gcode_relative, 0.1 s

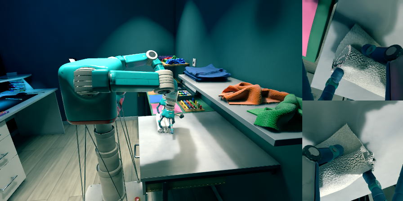R 397 22 787, -20 0 -98, -95 -25 19, 43, tips 0 -26 123, 96 0 108, 0 31 122, -95 0 110. L 404 238 787, -20 1 -98, 94 -29 -20, 41, tips 0 26 123, 95 0 109, 0 -28 123, -94 0 111. Base. Camera 267 -899 1298, 4 94 -33, 100 -5 -3

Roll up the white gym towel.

T1 G91 G1 X2.5 Y-0.7 Z0.8 A0.0 B-4.1 C0.1 S41.9
T1 M100 (middle) 0.0 -1.1 -0.1
T2 G91 G1 X1.9 Y-0.3 Z1.1 A-0.1 B-3.8 C0.0 S36.8
